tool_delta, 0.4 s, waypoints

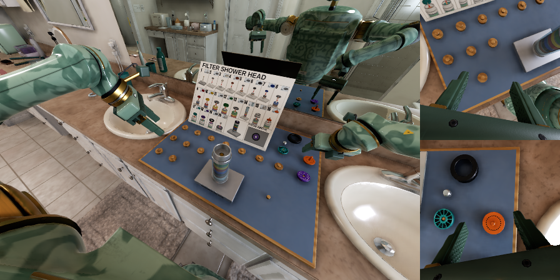R 402 411 346, 13 88 45, 96 0 -27, 70. L -168 285 352, 43 88 19, 41 -1 -91, 64. Base. Camera 492, 0 71 70, 100 0 0

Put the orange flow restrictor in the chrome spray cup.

R493500513500501500460 L500500500
